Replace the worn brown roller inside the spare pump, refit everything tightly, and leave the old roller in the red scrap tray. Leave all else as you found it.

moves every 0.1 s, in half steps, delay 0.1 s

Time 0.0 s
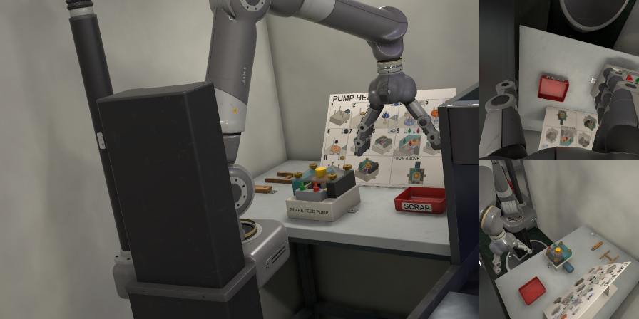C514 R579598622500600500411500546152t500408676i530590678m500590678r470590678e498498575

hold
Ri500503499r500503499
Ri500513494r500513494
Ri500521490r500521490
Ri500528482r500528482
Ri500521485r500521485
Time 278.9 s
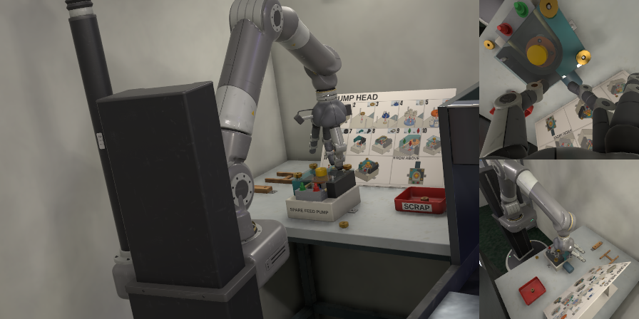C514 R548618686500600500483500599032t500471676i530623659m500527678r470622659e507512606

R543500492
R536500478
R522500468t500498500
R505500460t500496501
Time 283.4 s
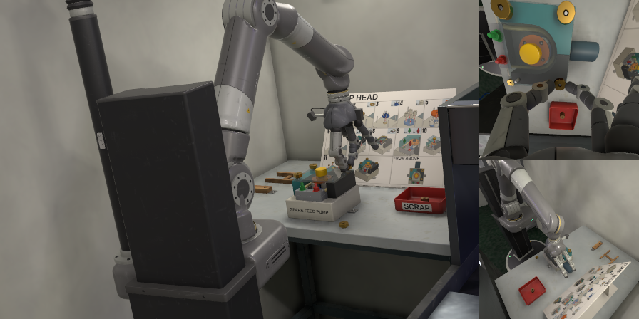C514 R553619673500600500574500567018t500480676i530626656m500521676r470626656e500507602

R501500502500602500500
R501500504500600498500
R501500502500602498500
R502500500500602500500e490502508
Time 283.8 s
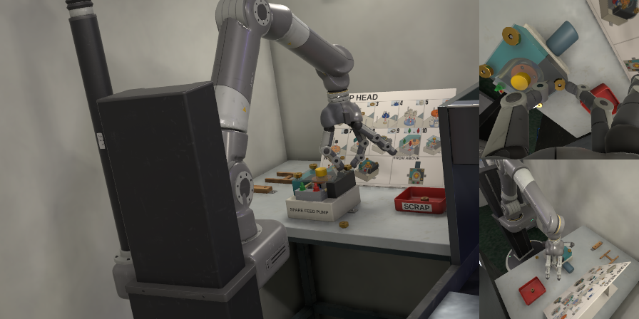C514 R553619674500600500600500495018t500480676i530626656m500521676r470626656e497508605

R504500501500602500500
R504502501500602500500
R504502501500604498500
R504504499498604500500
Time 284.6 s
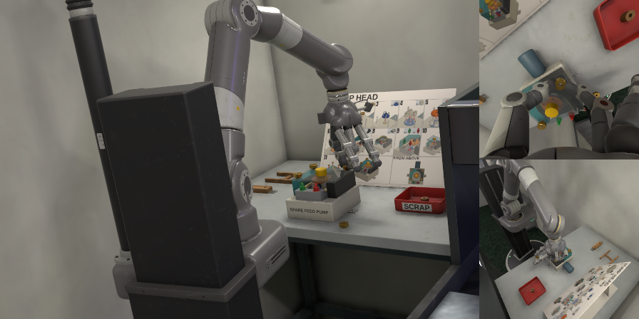C514 R553618674500600501529501404017t500481675i530626656m500521676r470626656e492508608

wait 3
Rt500505498m500495498
Rt500501500m500499500
Rt500499500m500501500
R503502497t500498500m500502500
R503484497500496500500t500497500m500504500
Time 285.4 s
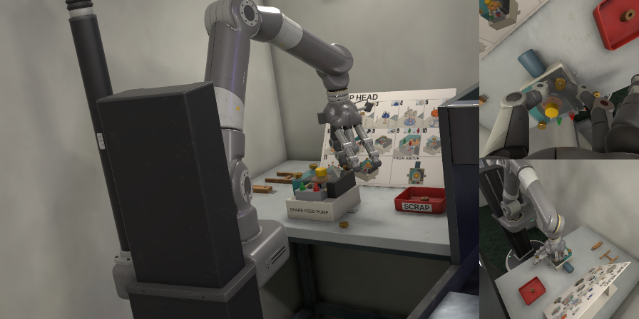C514 R553618674500600500529500404019t500479676i530626656m500522676r470626656e492508608

R499466487500486500500t500497500m500504500
R488470456500456500500t500494500m500502501
R477484423500426500500t500494500i500499501r500499501
R471496405500410500500t500495500m500501501
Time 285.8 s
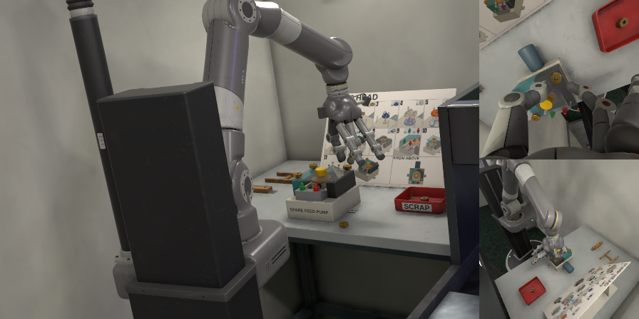C514 R552613667500600500552500414027t500475676i530626656m500526677r470626656e490503598

R470506400498404500500m500501501
R470522402498404500500t500498500
R471534407500406502500
R476548420498412501500
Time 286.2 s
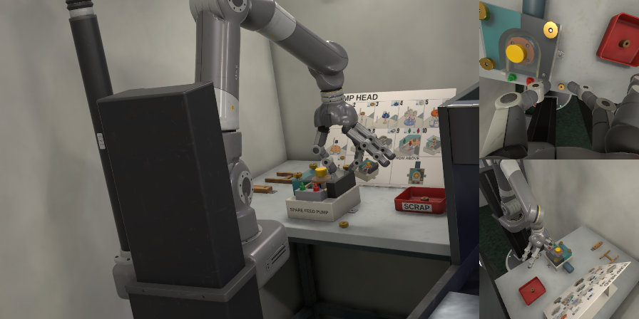C514 R545616645501600501596500471032t500471676i530625656m500527678r470625656e485497582

R482560438498418500500
R489564460498428500500
R493560476500438502500
R496552489500450502500
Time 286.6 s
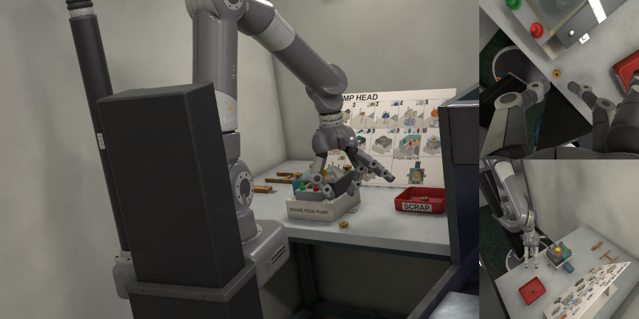C514 R542629633500600500595500531032t500471676i530625657m500527678r470625656e487497582

R499542496500462500500
R499524498500478498500
hold
hold
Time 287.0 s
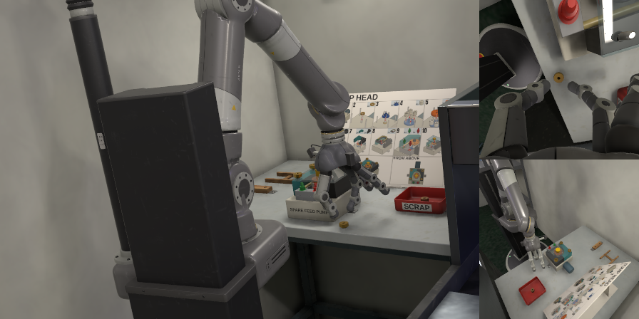C514 R541637632500600500584500554032t500471676i530625657m500527678r470625657e490498584

hold
hold
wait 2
R500520502
R500540502500500502500
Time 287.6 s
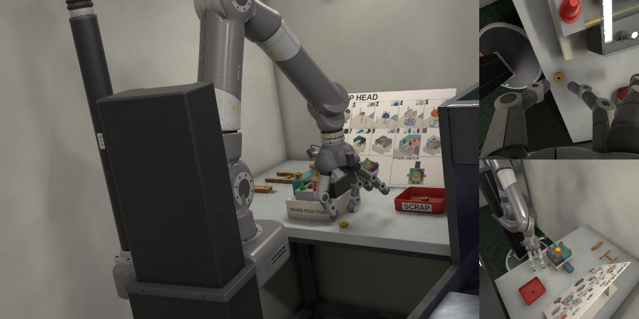C514 R541637632501600501585499553032t500471676i530625657m500527678r470625657e490499585

R500540502
R500530500
R498516500
hold
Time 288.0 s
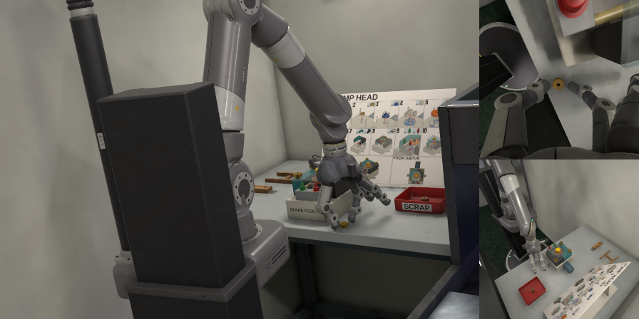C514 R541645632499600500585501553032t500471676i530625657m500527678r470625657e494501590

hold
Rm500501500
hold
hold
Rm500501501
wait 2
Rt500504500m500496500
Rm500495500
Rt500505500
Rt500504500m500495500
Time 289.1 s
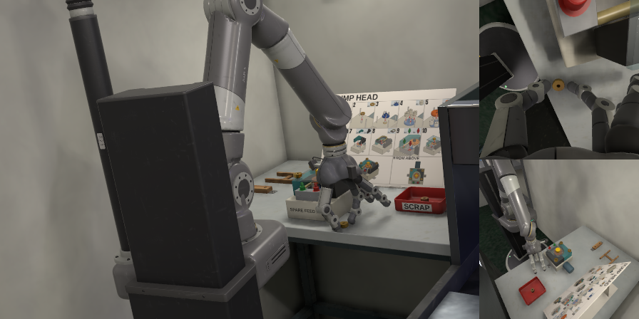C514 R541645632500600500585500553025t500474676i530625657m500523678r470625657e494501590

Rt500504500m500496500
Rt500504500m500496500
Rt500501500m500500501
Rt500503499i500498502m500495498r500498502
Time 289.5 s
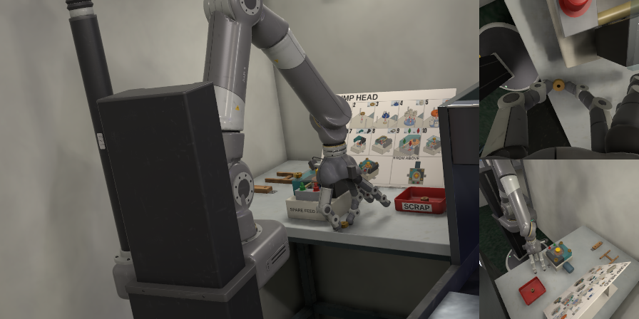C514 R541645632499600500585500553021t500476676i530625657m500520678r470625657e494501590

Rt500506498i500493506m500490496r500494505
Rt500509496m500485494r500493506
R500486500t500509497i500493506m500487495r500492506
R502462500t500509497i500492506m500487496r500492506
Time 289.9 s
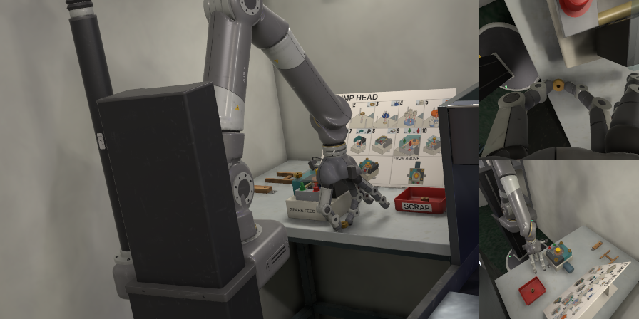C514 R541645632499600500585501553018t500477675i530619662m500518677r470619661e493500589

R500430502500500498500i500492506r500492506
R500402508i500492506r500492505
R499398512498482500500i500492505m500487495r500492505
R500414516498446501500i500492505r500492505
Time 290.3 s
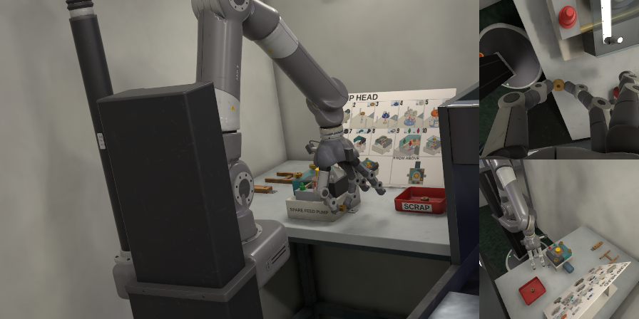C514 R541627633501600501584499555018t500477675i530611668m500519678r470610668e485496578

R500434518500420502500r500492505
R500450518500410502500i500494504r500492505
R499458520498408500500i500495503r500491504
R500462525498406500500
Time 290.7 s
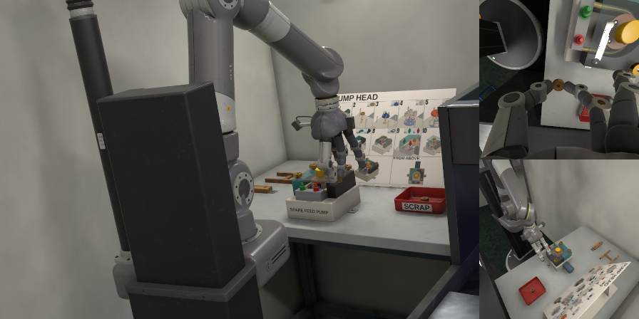C514 R541614637500600500537500593018t500477675i530603673m500518677r470601673e482495575

R499464529500404502500i500499500r500495502
R500468533500404502500
R499474539500404500500i500499500
R498482543500402500500i500497501
